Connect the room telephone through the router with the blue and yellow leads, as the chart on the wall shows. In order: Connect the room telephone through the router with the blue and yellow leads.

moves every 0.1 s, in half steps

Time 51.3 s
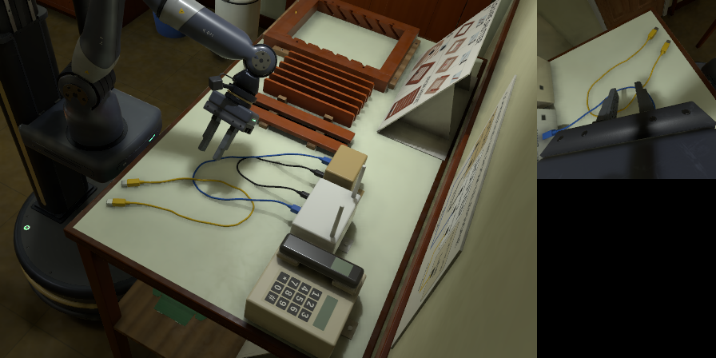C549 R488708446458572444420500560032e440627498

R445500489500538500500
R447498489500536500500
R447500489500538500500
R447502491500538500500
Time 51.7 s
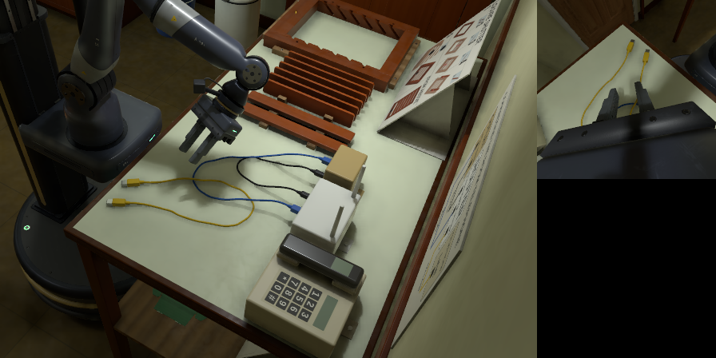C549 R475708444443572460443501582032e439627495

R449504491500538500500
R449504491500538500500
R449506491500536500500
R449508491500536502500
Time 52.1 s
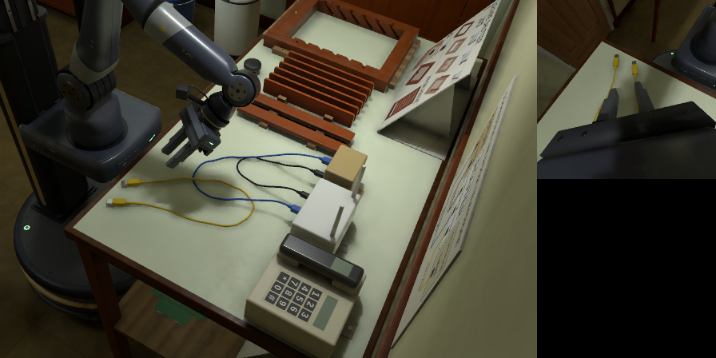C549 R464710442434572478469501595032e437627491

R451512491500538502500
R453514493500538502500
R453516493500536502500
R457516492500534502500
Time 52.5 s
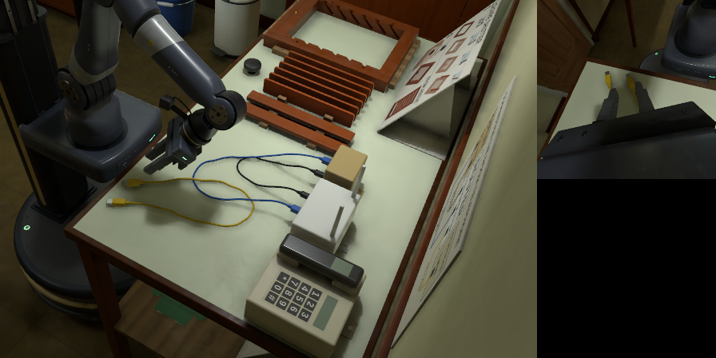C549 R454713440430571498497500600032e437628485

R464514494498530502500
R468514496498526504500
R474512498500522502500
R480508497500518502500
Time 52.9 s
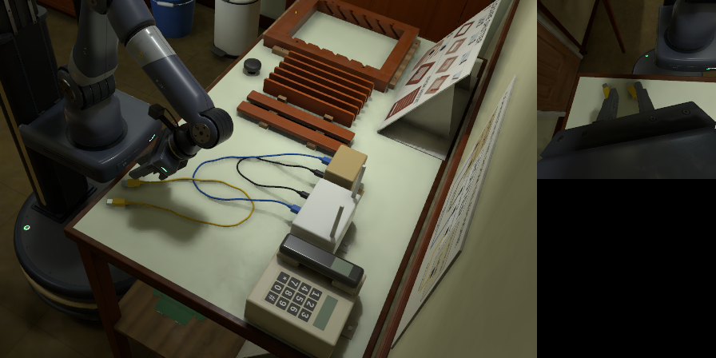C549 R447716439429570511516501599032e436629481

R486504497500510502500
R492502498500506500500
hold
R498500500
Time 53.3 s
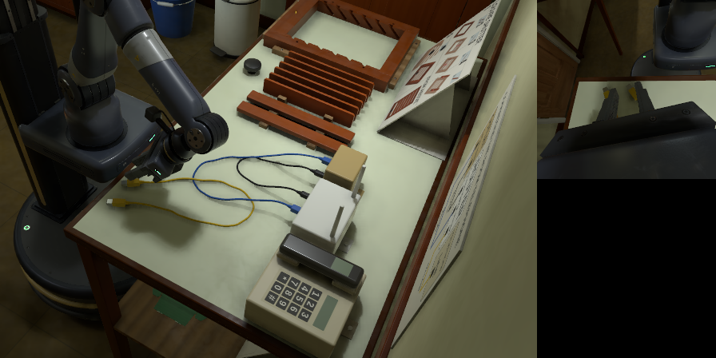C549 R446716439430570514520501598032e436630479

hold
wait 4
R498500502500496500500
R498502502500490500500
R496506504500482500500
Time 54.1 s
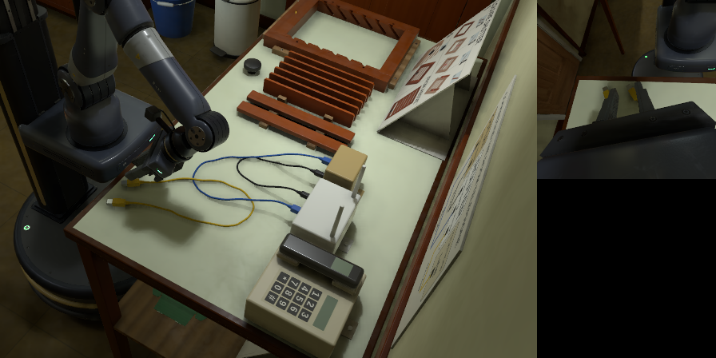C549 R446717439429569510515501599032e436630480

R496510504500476500500
R496514506500470500500
R496516506500466500500
R496518506500468498500
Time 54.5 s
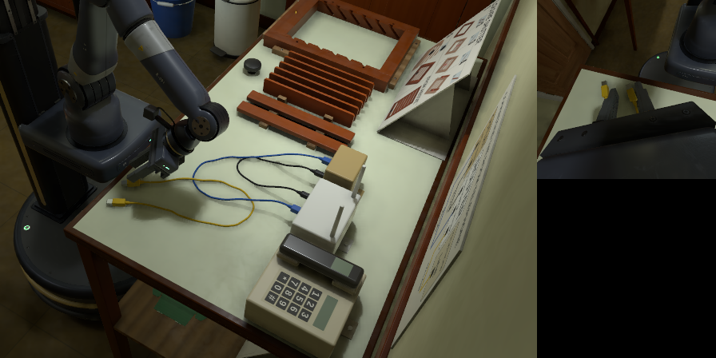C549 R445720440428569494492500600032e435628484

R498522506502474498500
R498528504500486500500
R498534502500494500500
R498530500
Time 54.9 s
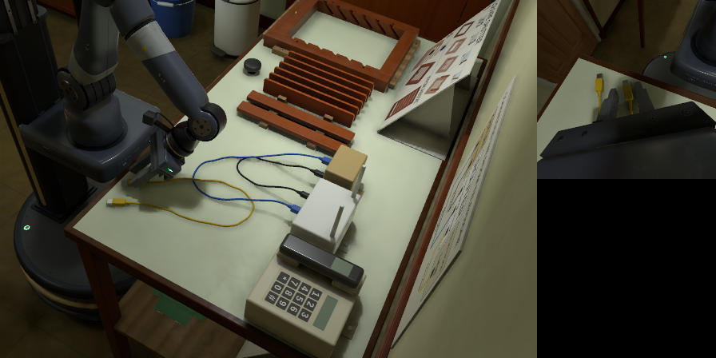C549 R445727441429570487482500598032e436628485

R500522500
R500512500
hold
hold
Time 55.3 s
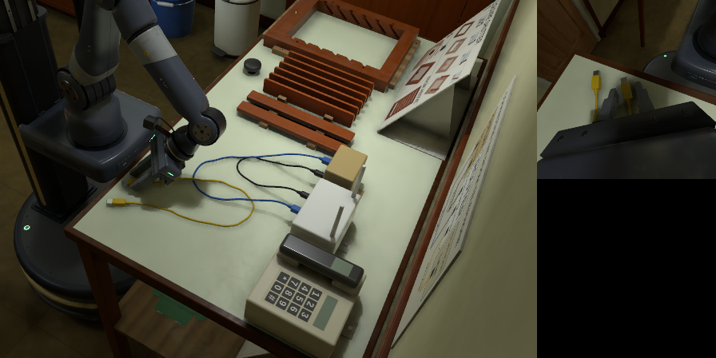C549 R445729441429570487482500598032e438629484

R498500500500500500468
hold
hold
hold
